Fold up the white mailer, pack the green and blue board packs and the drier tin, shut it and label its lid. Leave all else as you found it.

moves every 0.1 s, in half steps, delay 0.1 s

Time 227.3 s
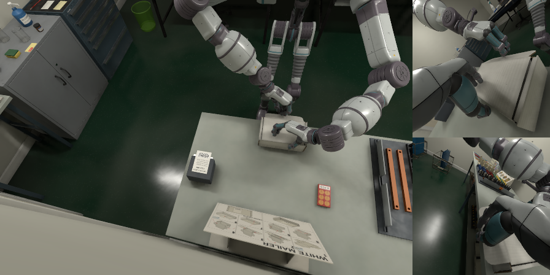C561 R572753423508599493581489443009t521543653i530573654m506573655e471623476 L567749376467594500561521423072t521489654i530396655m506396655e681708424

R514472548
R511464545503500499500m500499499 L501508498502500501500i501506499
R506450523508500498500m501497498 L502504501510502507500
R502448501511498498500e527430506 L502500501513502509500
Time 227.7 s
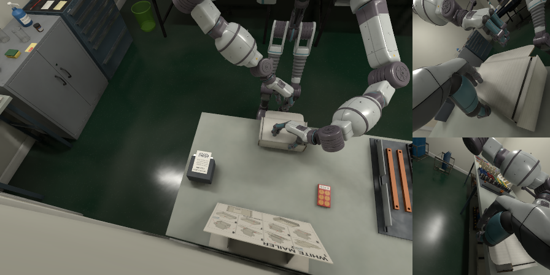C561 R574746431509599495581490443011t521543653i530573654m505576656e470616480 L567749376466594502560524424071t521489654i530398655m506396655e680709425

R502460494511498498500e520448506 L503498499511500509500i500502500
R499472497e509470508 L501502498509500508500
R499474497506500499500e507474507 L499500497508500506500i500499500
R498474499506500499500e507476507 L499496497508500506500i500499500
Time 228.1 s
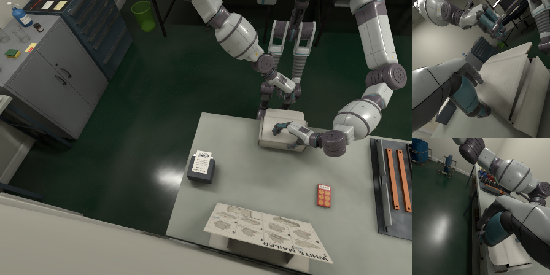C561 R574737431510600501582492443010t521543653i530573654m506574655e473607482 L567749376459591510557534426070t521489654i530400654m506396655e679711425

R501484498e505484503 L499498497512498508500i500498500
R501494498e502496501 L499498494517496514500i500497501
R501500498 L500496493521494516500i499497501
L501498491521494516500i499497500
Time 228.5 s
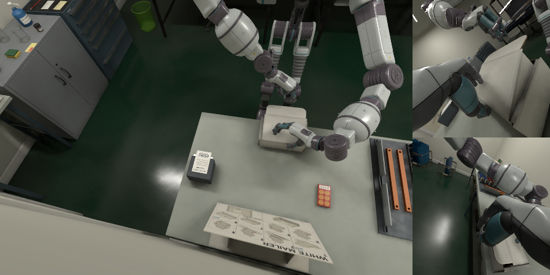C561 R574734431510599503582493443010t521543653i530573654m506574655e473606483 L567747376452586518556546431071t521489654i530398655m506396655e677714427

L500496493514494512500
Li500498500
L499500502502500501500
Li501500500
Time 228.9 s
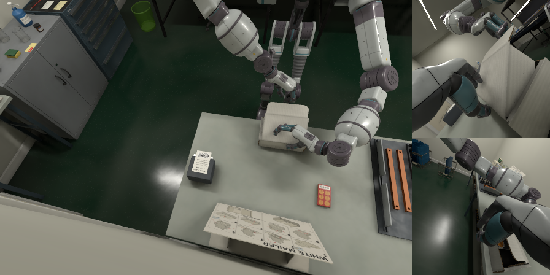C561 R574734431510599503582493443010t521543653i530573654m506574655e473605483 L567746375446581524554555436073t521489654i529395655m506396655e676716428

L500502500
hold
Li500501500
L502502501
Li500502500
hold
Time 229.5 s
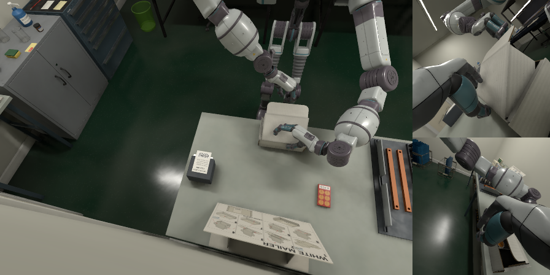C561 R574735431510599503582493443010t521543653i530573654m506574655e473606483 L567746375446581524554555437073t521489654i530395655m506396655e676716428

L500502500
hold
R501500498 L500502500500498500500
R498494492e506494499 L503498499502494501500i501502500
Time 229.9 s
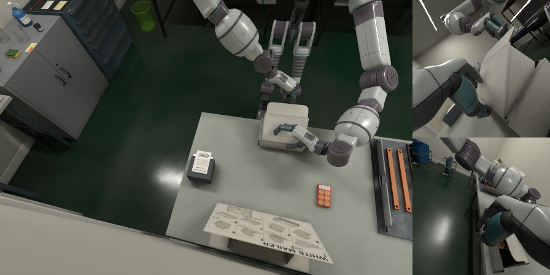C561 R574735431510599503582493443010t521543653i530573654m506574655e473606483 L567747375446580524554555437072t521489654i530395655m506396655e676716428

R496486485501498498500e502490504 L507496497502492501500
R494482479e498496506 L508494496502490501500
R494482477e486510510 L505496496501490503500i499499500
R491482470501498498500e462548518 L502498497501494503500i499499500
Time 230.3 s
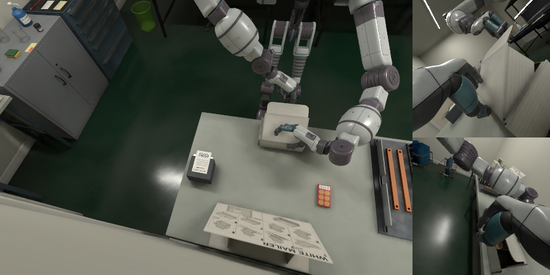C561 R574732428511599504582493443010t521543653i530573654m506574655e472605484 L568746374444580521558556441072t521489654i531397655m506396655e680717429

R491486467e443578524 L500500500502498501500
R488508471e455576513
R491532477e480564494
R498546484497500501500m499501500e493546486
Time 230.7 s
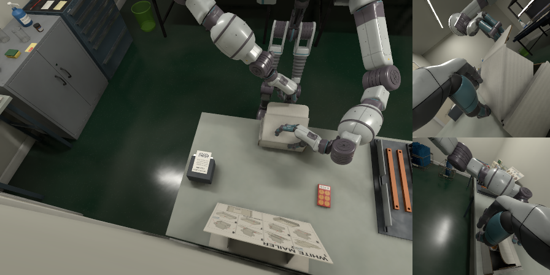C561 R572732422511599505583493444009t521543653i530573654m507571654e464620486 L568745374443579521558557442074t519491653i529396655m506396655e681718430

R500550486495502504500e498538482 Lt503499500
R496550481490502508500e503534481 Lt504495500i501502500m500501500e503498499
R494544472486502510500m499504502e497548486 Lt504491500i501505500m500502499
R495534468478502514500m499505502e479576503 Lt504490500i501506500m500503499
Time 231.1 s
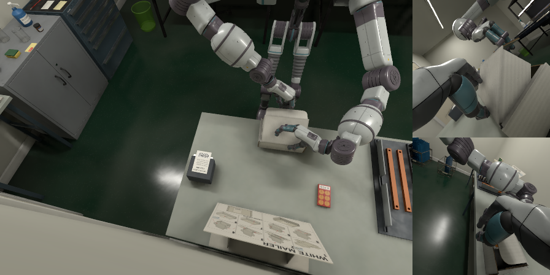C561 R572741419508600499583493445008t521543653i530573654m506571653e464628483 L568745374442579521558558442074t518491653i528396654m506397655e681717429

R496532471473504518500m499505502e471604512 Lt504492500i501504500m500501500
R495520468469504521500e473604516 Lt504494500i502503500
R494510465469504521500m499505501e488582507 Lt504496500i502503500m500499500
R498502474477504513500m499504501e495548504 Lt504497500i502502500m500499500
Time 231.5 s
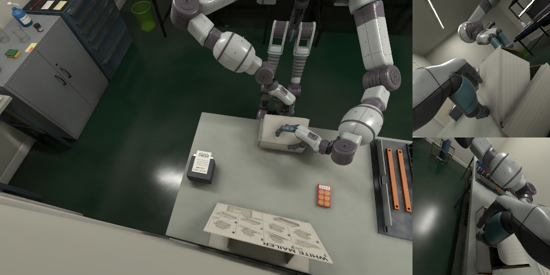C561 R570747412495598481583494445010t521543653i530573654m506573654e459647485 L568745374442579521558558442071t518488653i528396654m506398654e681717429

R501502488 Lt503498500
Li501501500m500499500
Lt503499500
R500502500500500500500 Lm500499500
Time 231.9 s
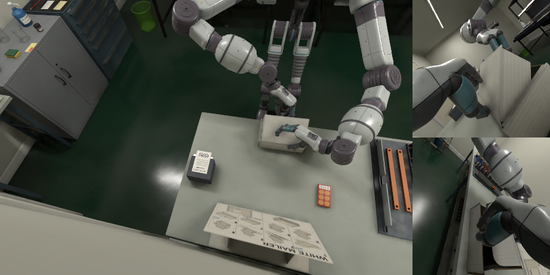C561 R570747410490596474583493444010t521543653i530573654m505575655e459650485 L568745374442579521558558442071t518488653i529396654m506397654e681717429

R499500497m499501501 L497508505498508496500t503500500
R499500494 L494512506494516494500
R499500494 L493512507489516491500t503500501
R498502496m500501500 L496512509484510487500i501500500
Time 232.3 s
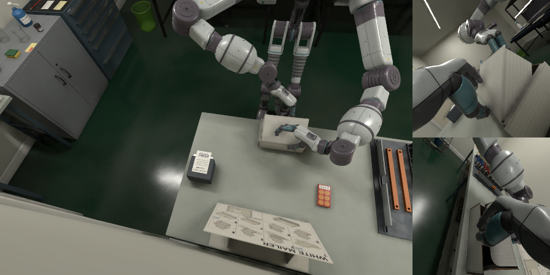C561 R570747409490596474583493444010t521543653i530573654m505574655e459650485 L568746374445581522555555437072t519489653i529396654m506396654e677715427

R499500497 L499512512481506485500i501503500m500502500
L501514510482504483500
L499516509487502487500t502498500
Li502504501m500501500
